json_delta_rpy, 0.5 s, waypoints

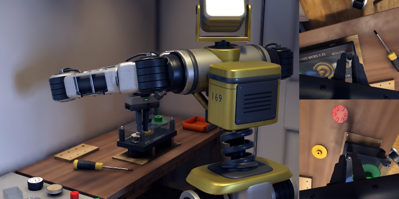R 516 -21 126, 0 0 -100, -56 -83 0, 13. L 338 110 127, 0 0 -100, -5 100 0, 13. Base. Camera -1038 776 600, 87 -44 -24, -45 -89 0

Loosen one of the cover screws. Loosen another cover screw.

{"right": {"position": {"x": -0.3, "y": -0.3, "z": 0.3}, "rotation": {"roll": 0.0, "pitch": 0.0, "yaw": -68.1}}, "left": {"position": {"x": -0.1, "y": 0.2, "z": 0.2}, "rotation": {"roll": 0.0, "pitch": 0.0, "yaw": -68.1}}}
